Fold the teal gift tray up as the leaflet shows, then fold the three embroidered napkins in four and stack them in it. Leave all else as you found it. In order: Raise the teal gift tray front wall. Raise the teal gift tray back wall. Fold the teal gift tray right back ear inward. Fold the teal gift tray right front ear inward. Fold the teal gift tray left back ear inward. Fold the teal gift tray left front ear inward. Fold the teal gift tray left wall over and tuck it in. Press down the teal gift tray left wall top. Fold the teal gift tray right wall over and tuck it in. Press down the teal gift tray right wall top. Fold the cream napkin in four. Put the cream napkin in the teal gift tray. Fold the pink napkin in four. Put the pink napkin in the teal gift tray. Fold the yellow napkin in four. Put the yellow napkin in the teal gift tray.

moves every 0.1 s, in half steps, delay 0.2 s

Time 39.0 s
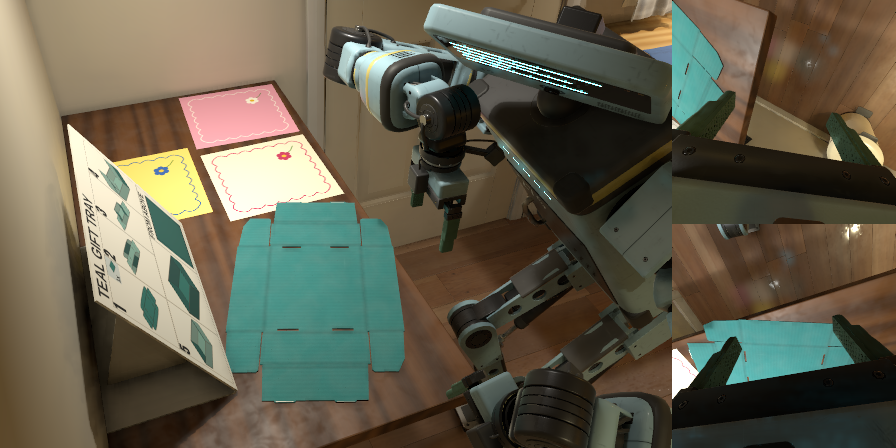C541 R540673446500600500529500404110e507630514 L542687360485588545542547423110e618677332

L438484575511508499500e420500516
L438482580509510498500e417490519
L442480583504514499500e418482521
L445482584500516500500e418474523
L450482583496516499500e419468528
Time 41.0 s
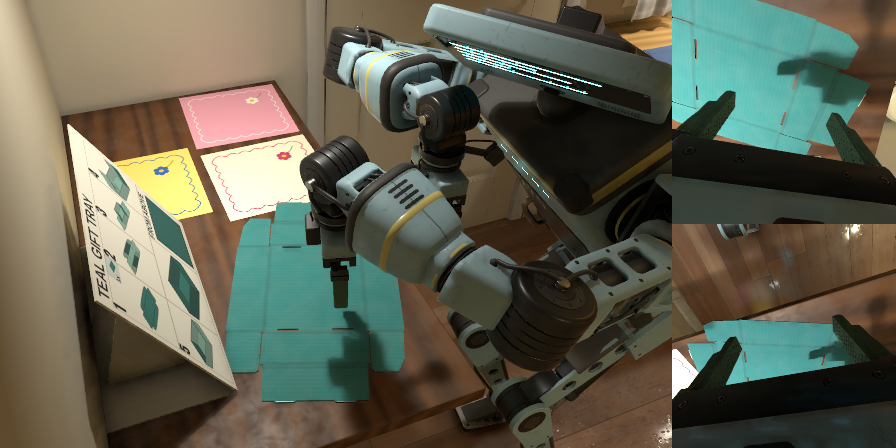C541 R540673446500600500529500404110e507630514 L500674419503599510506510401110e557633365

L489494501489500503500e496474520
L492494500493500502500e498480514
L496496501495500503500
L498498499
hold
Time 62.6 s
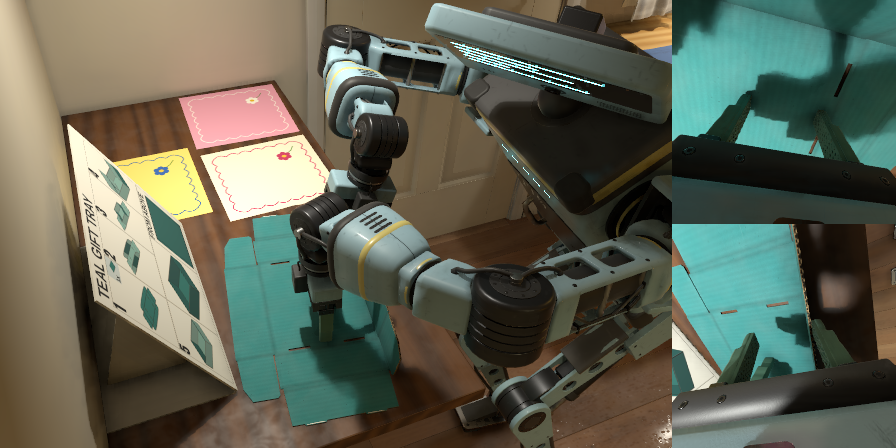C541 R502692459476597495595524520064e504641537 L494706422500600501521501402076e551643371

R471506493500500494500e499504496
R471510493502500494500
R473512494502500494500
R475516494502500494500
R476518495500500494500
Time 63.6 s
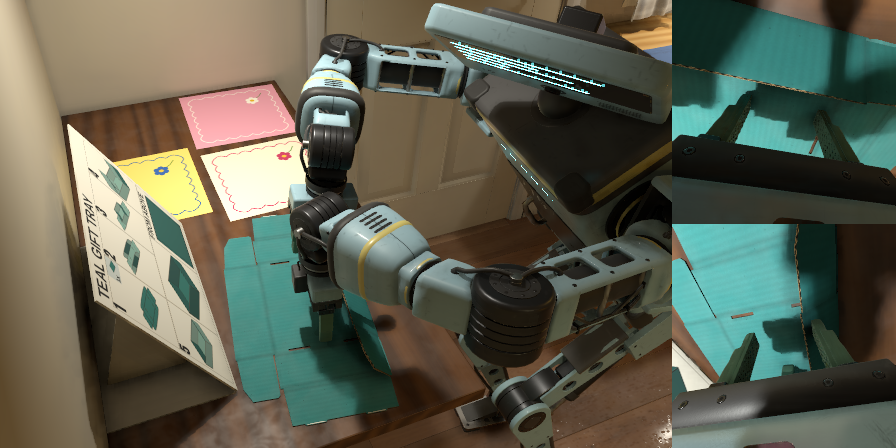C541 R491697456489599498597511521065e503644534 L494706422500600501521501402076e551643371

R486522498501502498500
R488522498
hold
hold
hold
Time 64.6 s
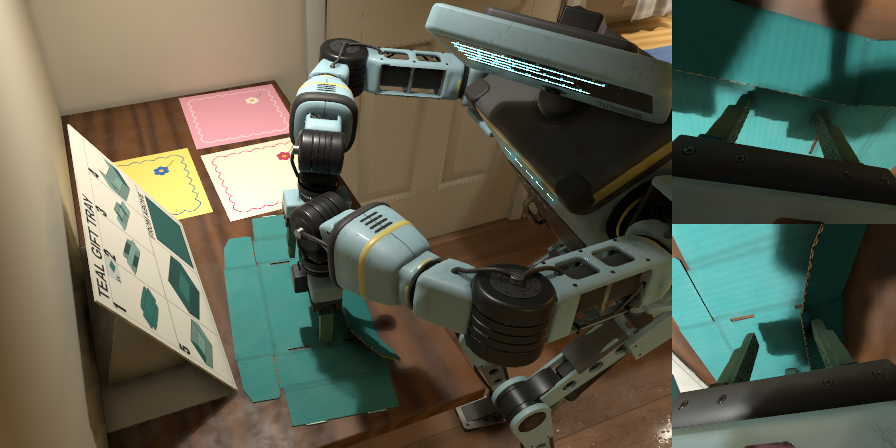C541 R490699456493600498598507521065e503646533 L494706422500600501521501402076e551643371

hold
hold
hold
hold
hold
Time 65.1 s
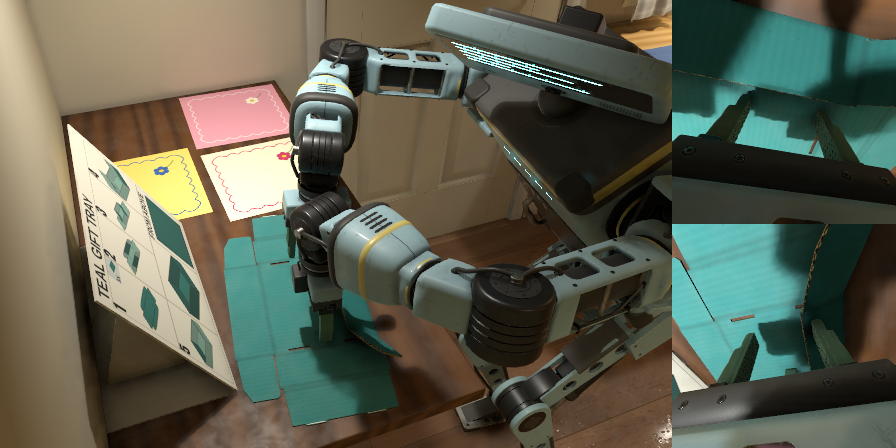C541 R490699456493600498598508521065e503646533 L494706422500600501521501402076e551643371

hold
R498504499
R502496501
R506488502
R511484503
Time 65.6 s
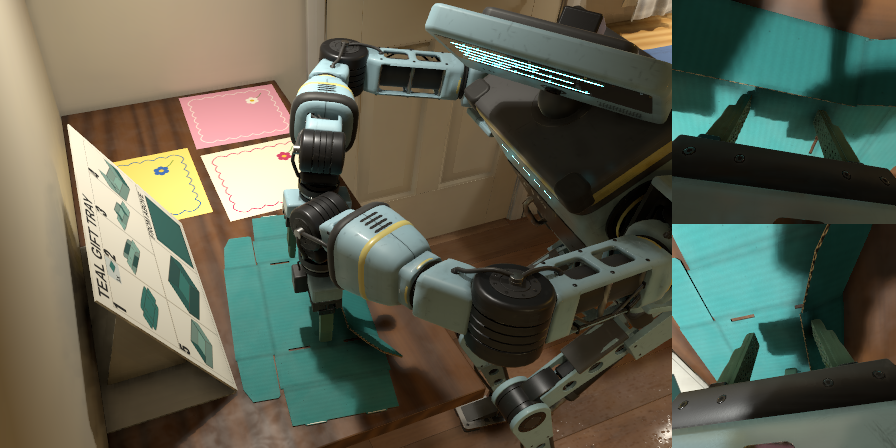C541 R490698456492600498598508521064e503645533 L494706422500600501521501402076e551643371

R518484503
R522484504
R524488505
R524490505
R524488505501500498500
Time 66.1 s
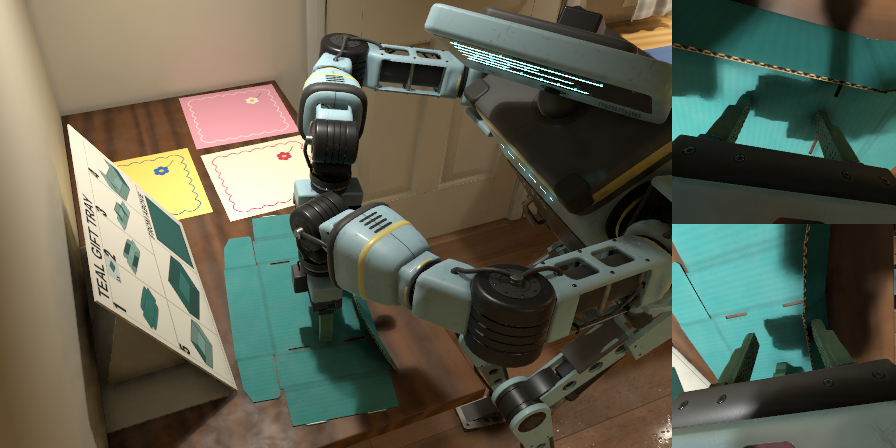C541 R496694457491600498597509520064e503643535 L494706422500600501521501402076e551643371

R524482505501500496500e502486501
R518478503502500494500e502480499
R510478501502500494500
R502482501502500494500
R496482499
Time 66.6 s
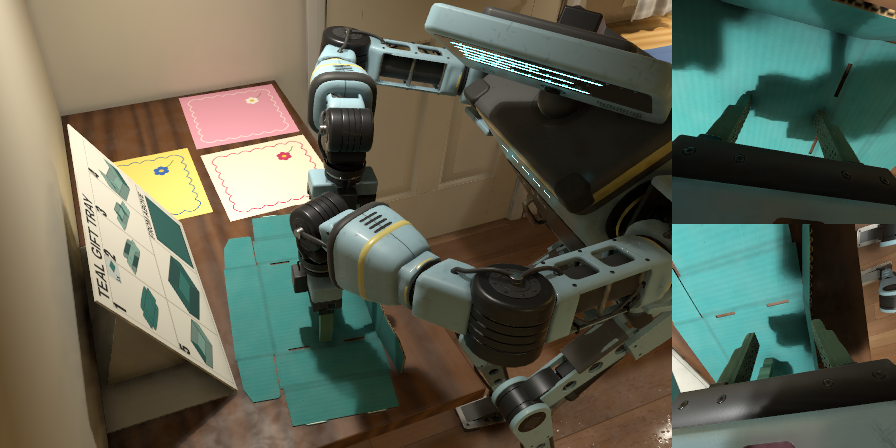C541 R501688459494600499598506520064e504640535 L494706423500600501521501402076e551643371

R496490499501500498500
hold
hold
hold
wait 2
R496504501
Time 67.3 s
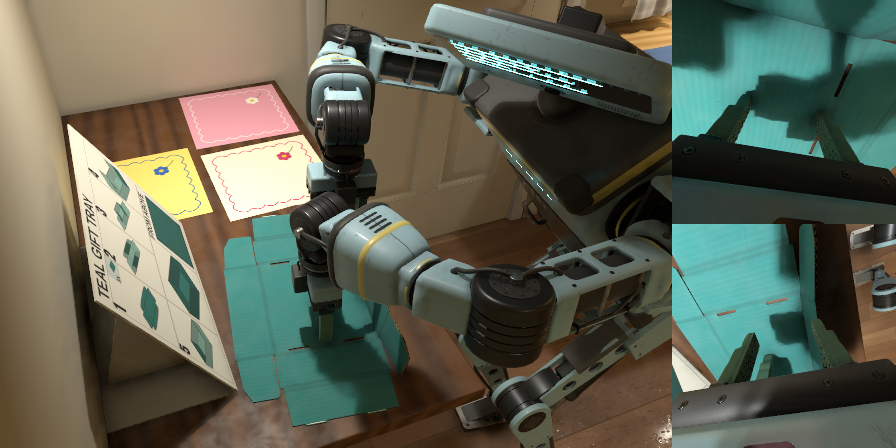C541 R501686458496600500598504520064e504639535 L494706423500600501521501402076e551643371

hold
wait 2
R490500497501500498503
R481500494501500498506
R467502492499500498500
R455504491499500498503
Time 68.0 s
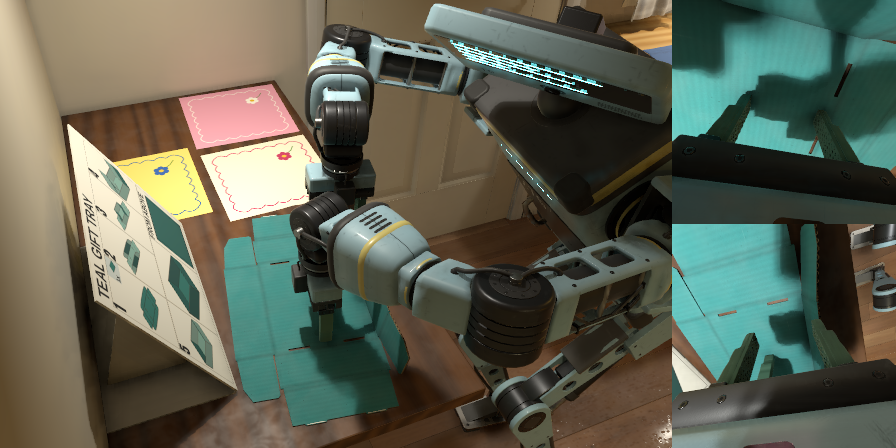C541 R500686458497600500598503520070e504639534 L494706423500600501521501402076e551643371

R447504488501500496500
R446502486501500496504
R446504486501500498500
R447506488501500498504
R448506491501500498500e500498471
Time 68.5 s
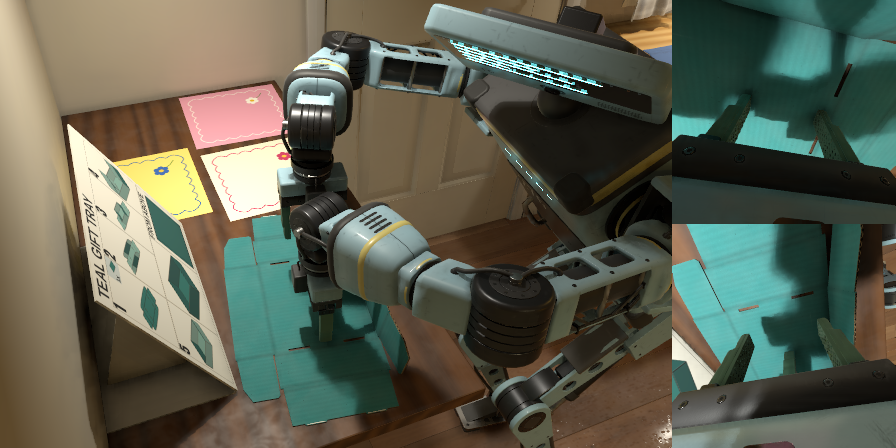C541 R487686455500600500598500520077e504641529 L494706423500600501521501402076e551643370

R449506489501500498505e504496474
R447512488
R447522488501500498505
R447530488
R451534489500500500504
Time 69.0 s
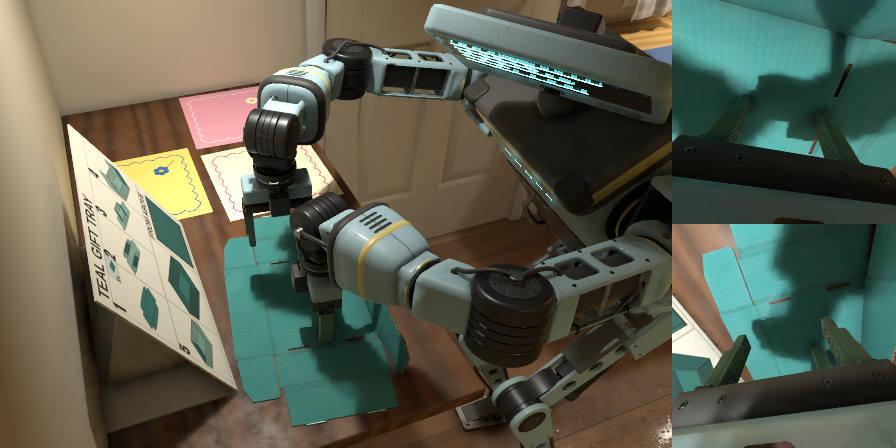C541 R473689452502600501598498521091e504642520 L494706423500600501521501402076e551643370

R459538492
R464540493
R475544494500500500500
R483546495
R490536497
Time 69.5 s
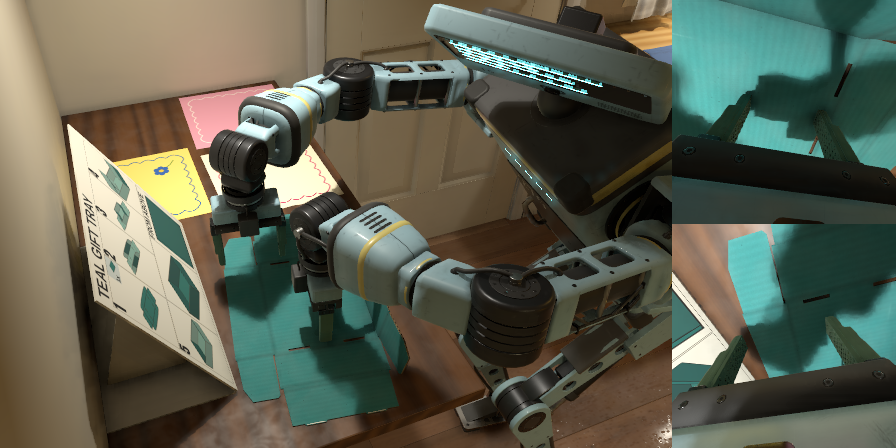C541 R462699450503600501598496521095e506648511 L494706423500600501521501402076e551643370

R496524499
hold
hold
R498502499
hold
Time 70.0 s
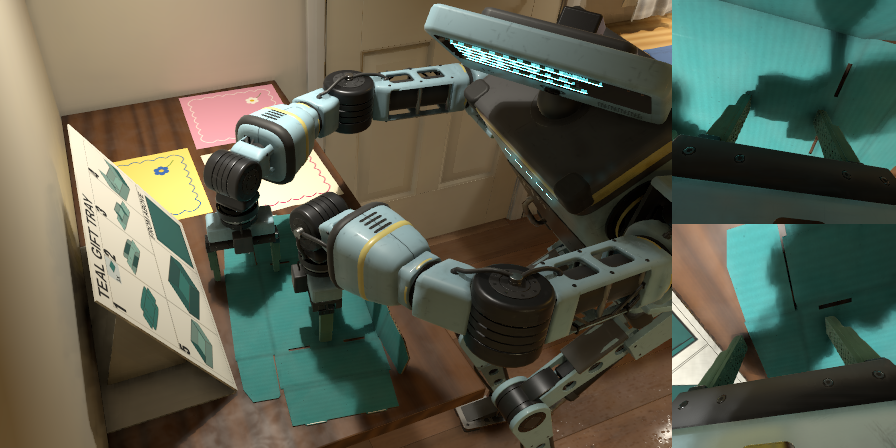C541 R461705449503600501598497521095e506651509 L494706423500600501521501402076e551643370

hold
R498504499
R498506499
R498506499
R498506499
R498506499
R498506499
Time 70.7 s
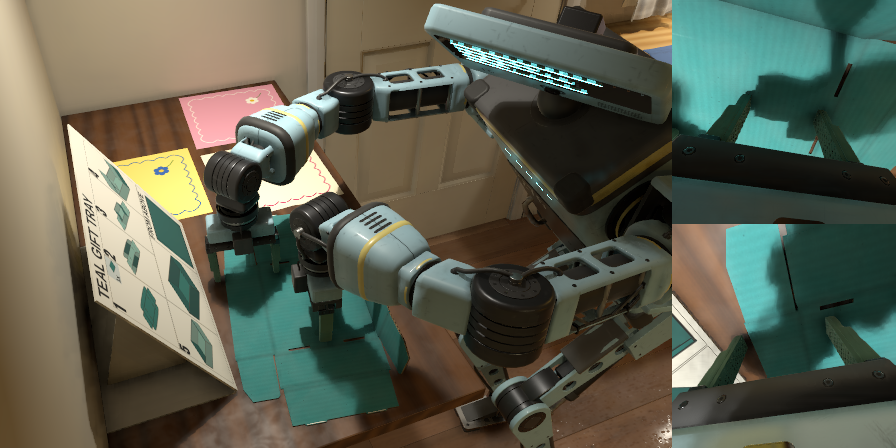C541 R461706449503600501598497520095e506651509 L494706423500600501521501402076e551643370

hold
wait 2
R500502500
R502504501
R501504502
R502504501
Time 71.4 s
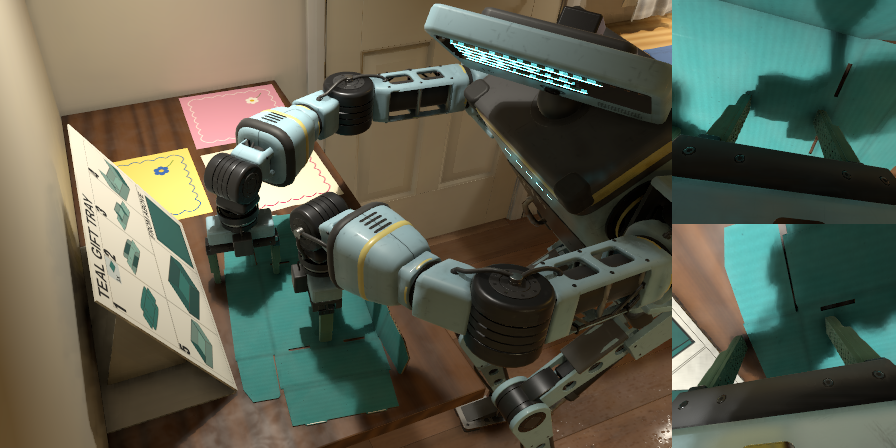C541 R461707449503600501598497520095e506652510 L494706423500600501521501402076e551643370

R504504501
R506504502
R504504501
R504504501e499494504
hold
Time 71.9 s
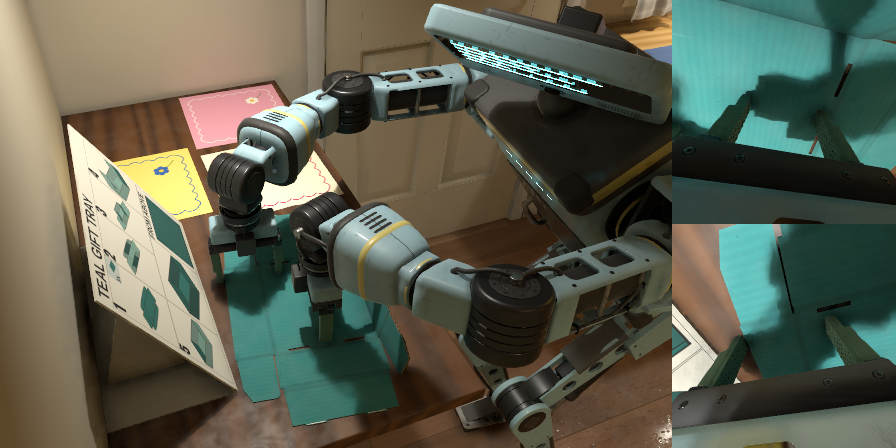C541 R462707450503600501598497520095e505652511 L494706423500600501521501402076e551643370

R500504500
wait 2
R502504501
hold
R502502501
R502500501
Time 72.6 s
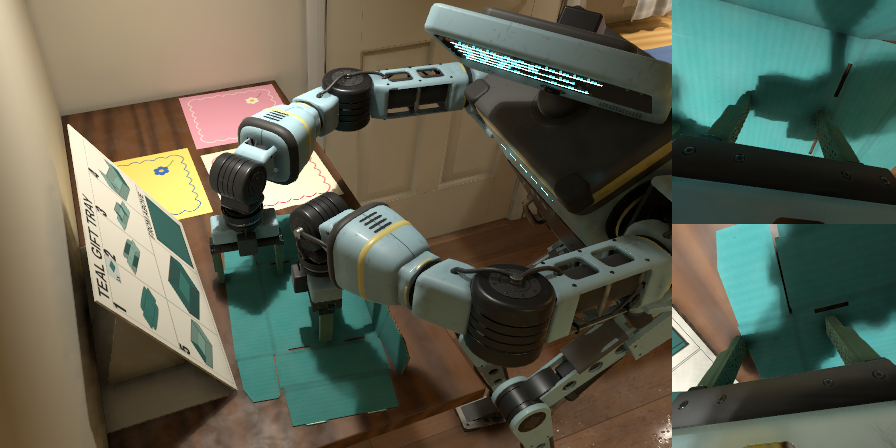C541 R462707450503600501598497520095e505651512 L494706423500600501521501402076e551643371

R502496499
R502494499
R502492499
R504490499501500496500
R504486499
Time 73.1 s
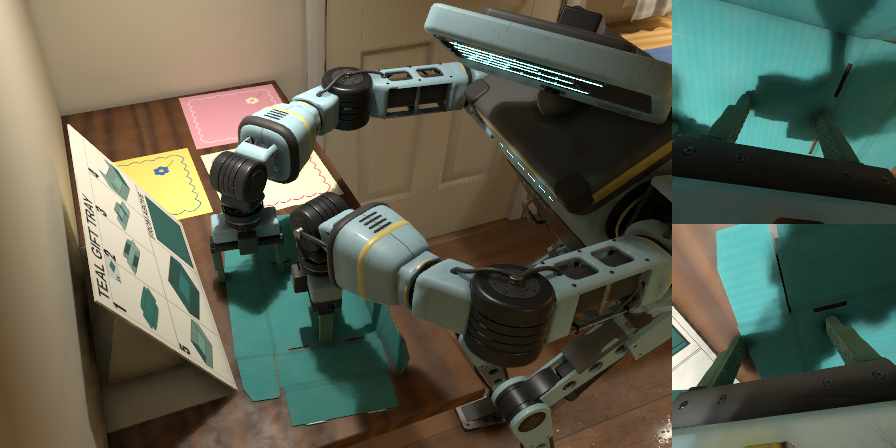C541 R462706450503600501598497520096e505651512 L494706423500600501520501402076e551643371

R504486499500498494500
R504484499500498494500
R507482498502500494500
R509480498502500494500
R507482498500500494500
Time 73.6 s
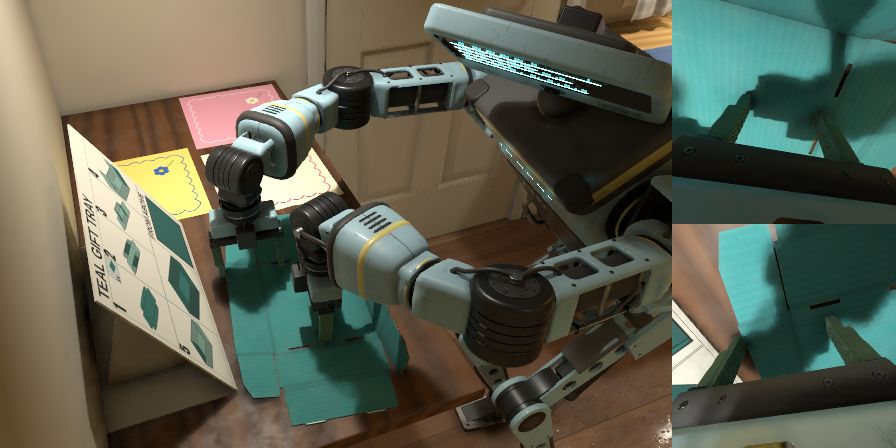C541 R463702451507600502598493520096e505649511 L494706423500600501520501402076e551643371

R505488497
R505494497501498498500
hold
hold
R506492495499498496500
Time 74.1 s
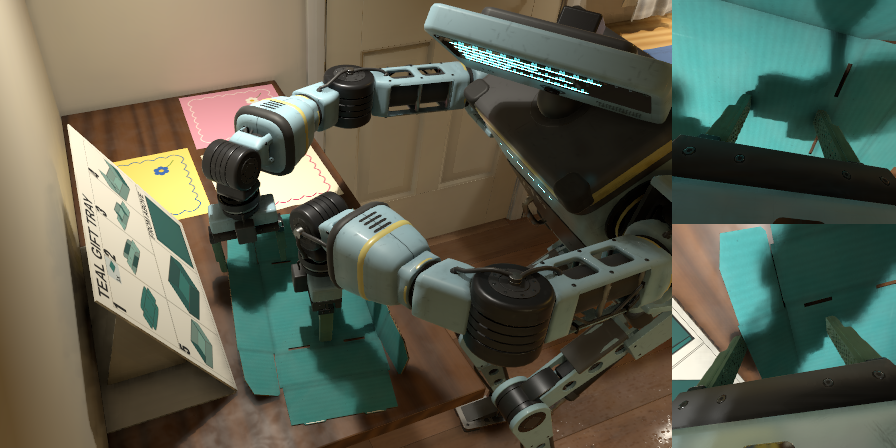C541 R464700451509600502597490520096e506648510 L494706423500600501520501402076e551643371

R509484497500498492500
R513480498500500492500
R515480498500500492500
R517482499500498492500
R512486502502500494500
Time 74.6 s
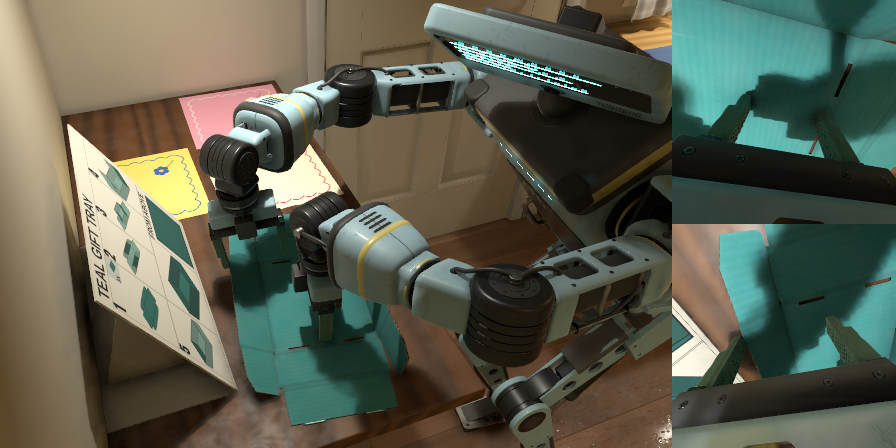C541 R466696451514599503597485520095e506647509 L494706423500600501520501402076e551643371

R511488503502500494500
R513490504502500494495
R513492504
R512494502499500496491
R510498501
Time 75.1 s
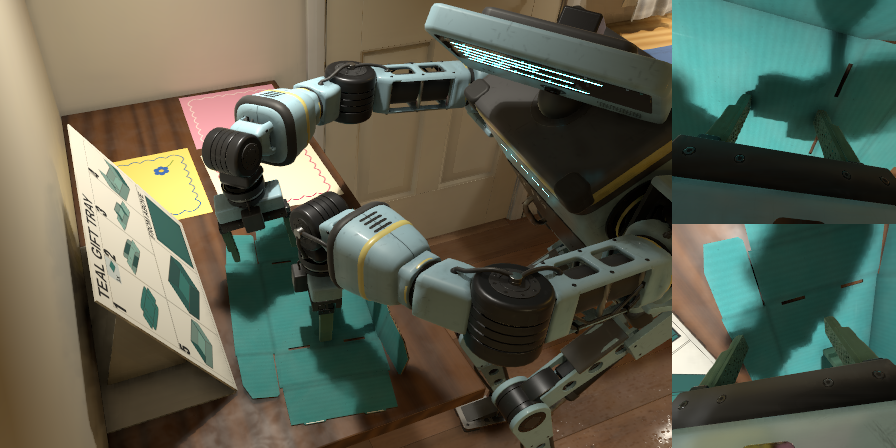C541 R470693452519598504596481520090e506646510 L494706423500600501520501402076e551643371

R510500501501500498492
R512502502500500500500
R514502502499500502492e497494524
R516504503499500504500
R515506505501500504493
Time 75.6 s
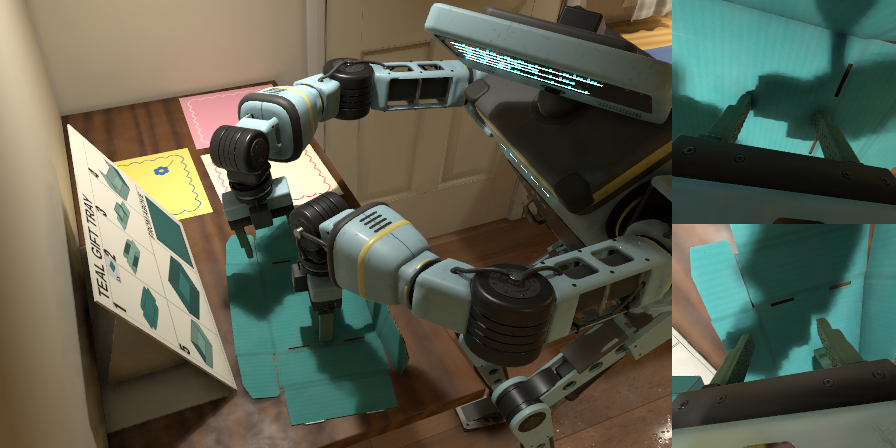C541 R474692452519598504596480520067e505645514 L494706423500600501520501402076e551643371

R516510503499500504500
R514512502499500504495
R516512503499500504500
R515514505499500504500
R513516504499500504500
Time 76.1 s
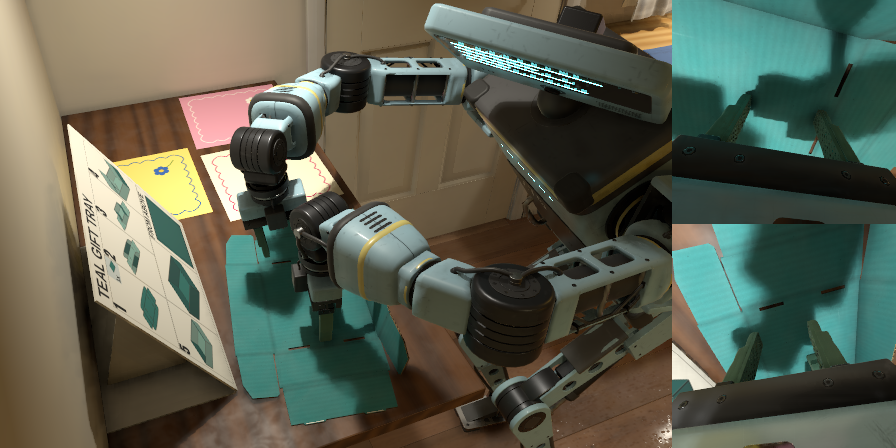C541 R479694453514599503597485520055e504646520 L494706423500600501520501402076e551643371

R514516502499500504500
R514516502499500504500
R510516503499500504500
R508516502499500504500
R506514500
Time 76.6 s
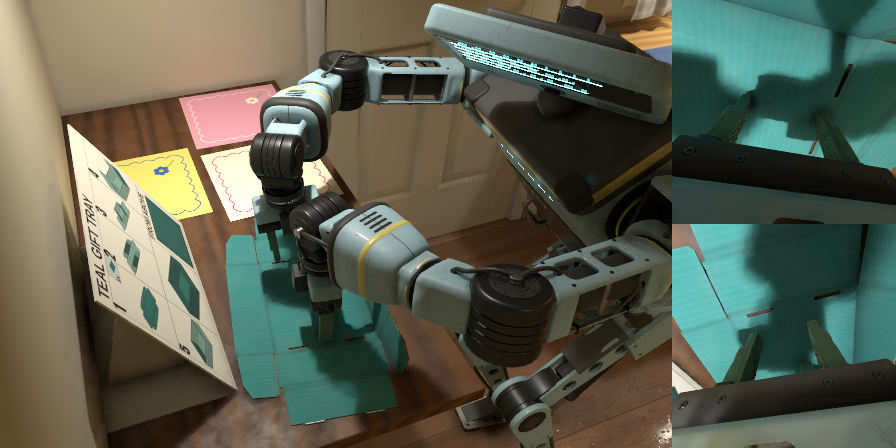C541 R483698454510599502597490520055e503648525 L494706423500600501520501402076e551643371

R502512499501500502500
R500508500
hold
hold
hold
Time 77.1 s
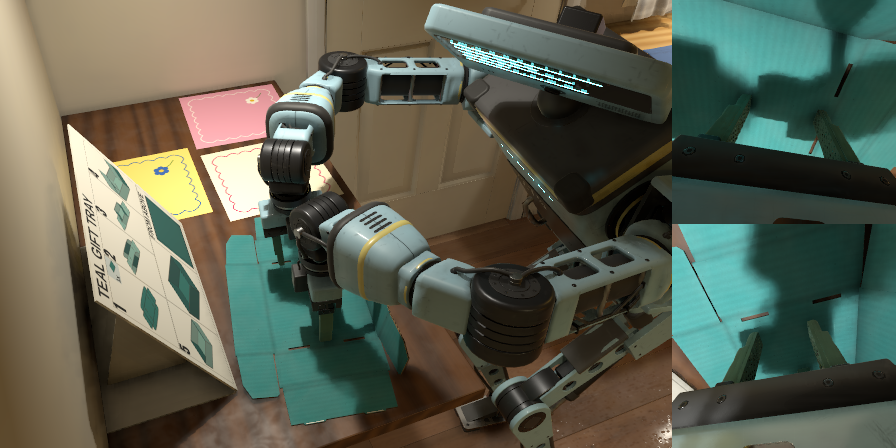C541 R484701454508600502598492520055e503649526 L494706423500600501520501402076e551643371

R492500498501500498503
R486496498501500498513
R476492495
R469490493499498498509
R463492491499500496500
R462494493501500496510
